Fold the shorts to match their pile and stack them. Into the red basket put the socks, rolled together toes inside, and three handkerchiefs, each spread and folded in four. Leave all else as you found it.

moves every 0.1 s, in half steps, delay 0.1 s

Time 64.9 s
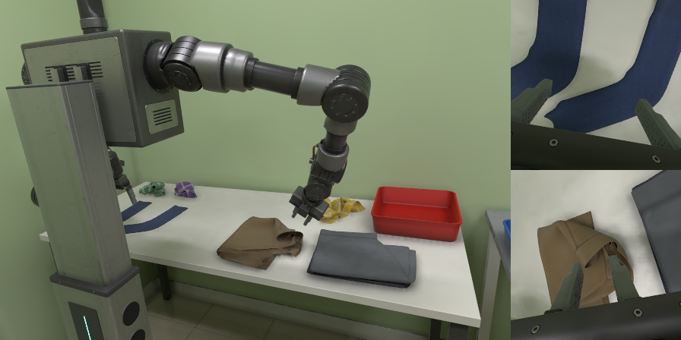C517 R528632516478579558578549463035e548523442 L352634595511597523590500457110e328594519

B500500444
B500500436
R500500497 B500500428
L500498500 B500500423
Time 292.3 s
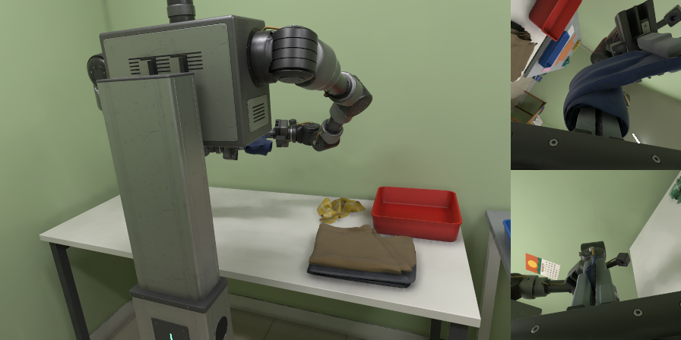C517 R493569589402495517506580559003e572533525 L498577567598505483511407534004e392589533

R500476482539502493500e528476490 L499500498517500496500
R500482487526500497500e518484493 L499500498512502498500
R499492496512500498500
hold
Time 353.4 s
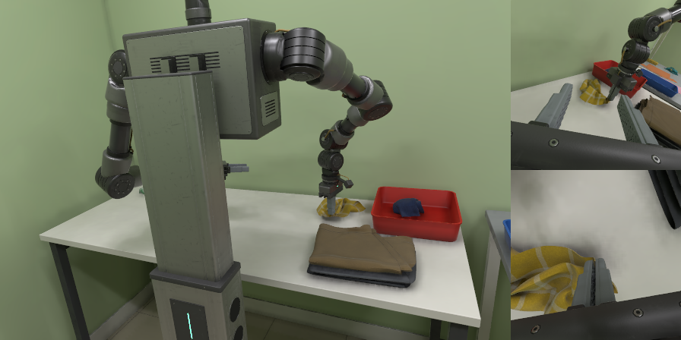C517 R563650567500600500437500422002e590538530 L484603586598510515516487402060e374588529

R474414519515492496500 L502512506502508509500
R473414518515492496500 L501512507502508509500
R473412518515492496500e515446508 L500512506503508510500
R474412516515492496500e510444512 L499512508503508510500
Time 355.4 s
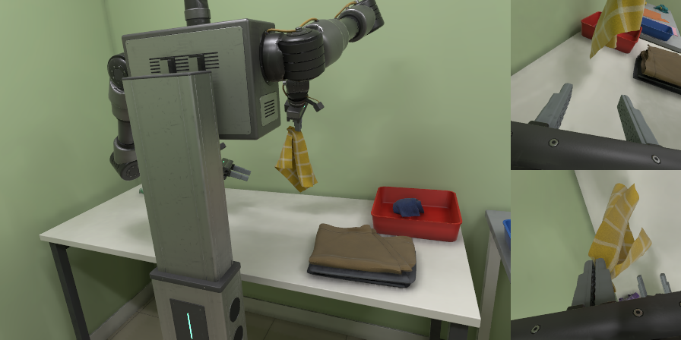C517 R535567578504584554459551424002e585477541 L484615592592537490489500401060e377582557

hold
hold
L497500500
R497498500
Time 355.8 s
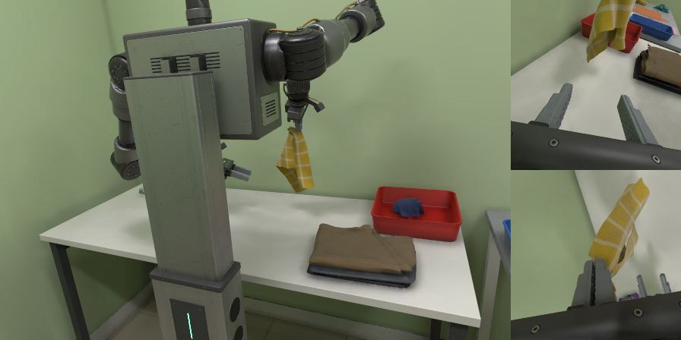C517 R536567578504584554459551424002e585478541 L485615593592537490489500401060e377582557

hold
hold
hold
hold
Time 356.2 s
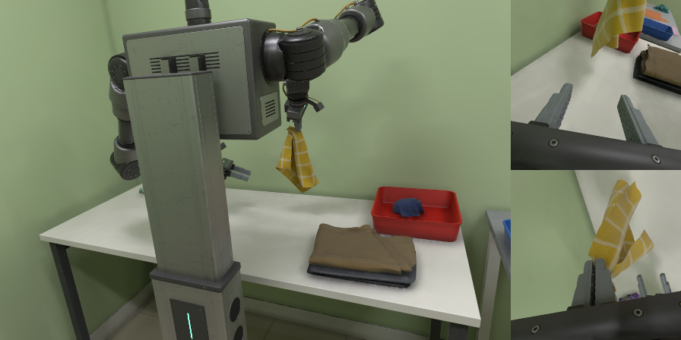C517 R535567578504584554459551424002e585478542 L484615593592537490489500401060e377581557

hold
hold
hold
hold
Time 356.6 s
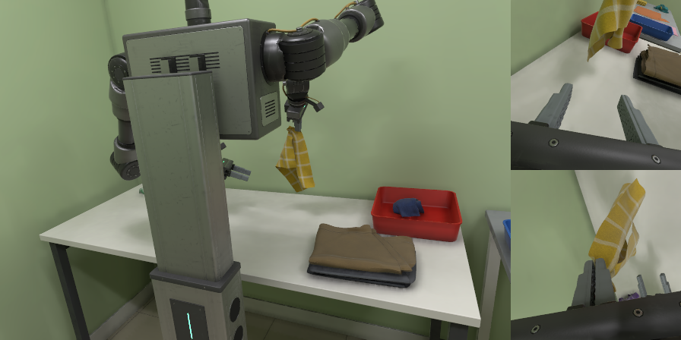C517 R535567578504584554459551424002e585478542 L484615592592537490489500401060e377581557

hold
hold
hold
hold
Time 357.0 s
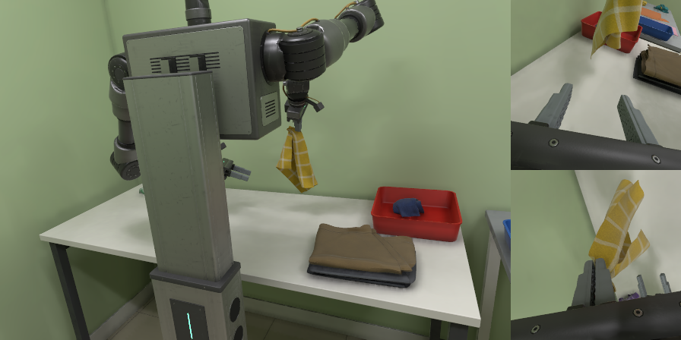C517 R535567578504584554459551424002e585478542 L484615593592537490489500401060e377581557

hold
hold
hold
hold
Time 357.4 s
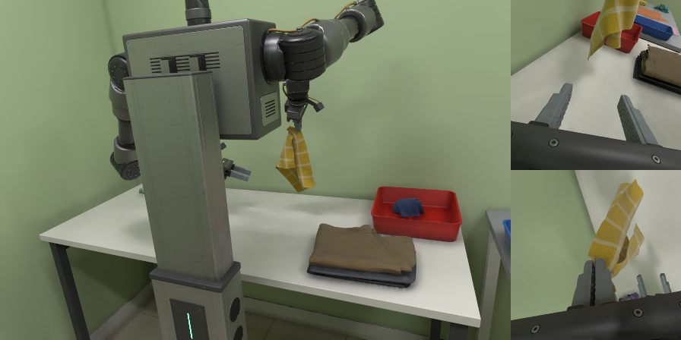C517 R535567578504584554459551424002e585478542 L484615593592537490489500401060e377581557

hold
hold
hold
hold
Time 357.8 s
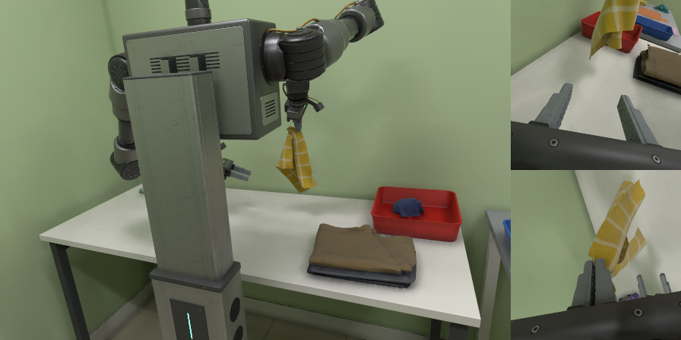C517 R535567578504584554459551424002e585478542 L484615593592537490489500401060e377581557

hold
hold
hold
hold
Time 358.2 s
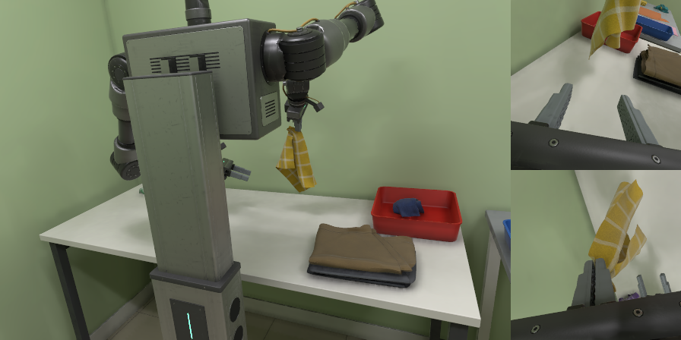C517 R535567578504584554459551424002e585478542 L484615593592537490489500401060e377581557

hold
hold
hold
hold
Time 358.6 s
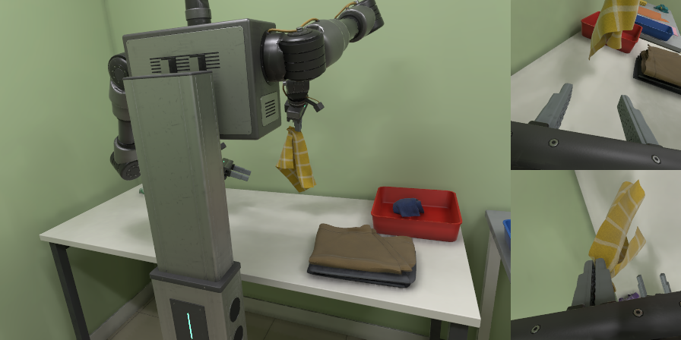C517 R535567578504584554459551424002e585478542 L484615593592537490489500401060e377581557

hold
hold
hold
hold
hold
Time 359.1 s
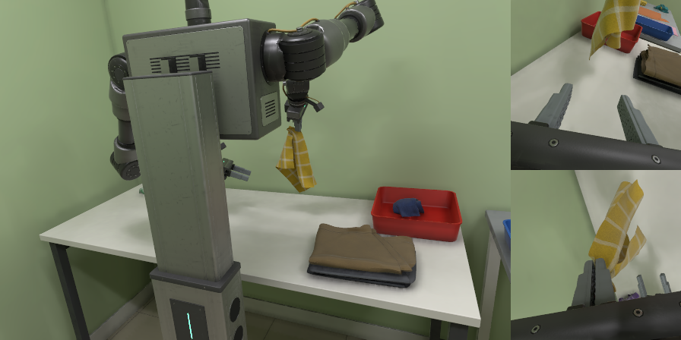C517 R535567578504584554459551424002e585478542 L484615593592537490489500401060e377581557

hold
R497498500500484500500
R494498502500466500500
R494498502500458500500
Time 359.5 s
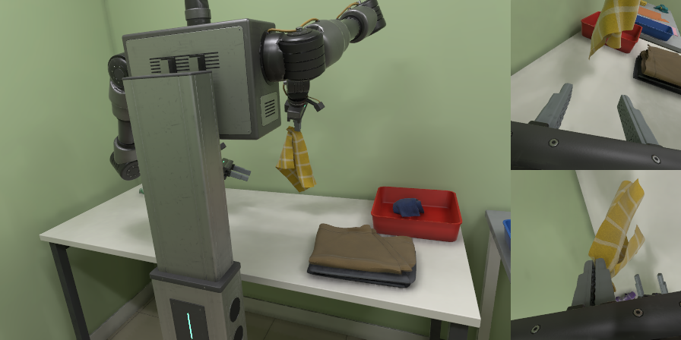C517 R534567578499584554467551420002e590480538 L484615593592537490489500401060e377581557

R496496501501456502500
R494496502501456502500
R491496502500456500500
R491496502500456500500
